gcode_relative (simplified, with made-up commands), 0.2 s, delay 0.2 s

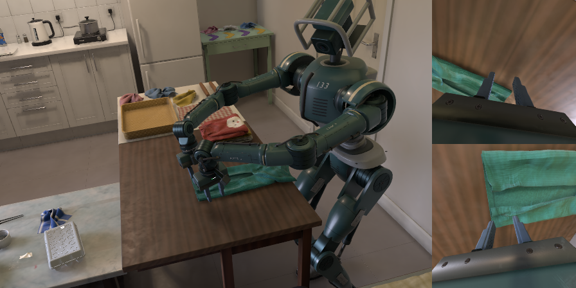R 570 -63 852, -16 17 -97, -99 -7 15, 38. L 561 74 857, -14 -16 -98, 99 6 -15, 40. Base. Camera 890 1117 1656, -28 -83 -48, -93 36 -9

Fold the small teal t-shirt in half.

T1 G91 G1 X0.8 Y0.5 Z-0.6 A0.0 B-0.1 C-0.2 S38.3
T2 G91 G1 X1.5 Y-0.7 Z-0.2 A0.1 B0.3 C-0.1 S36.9
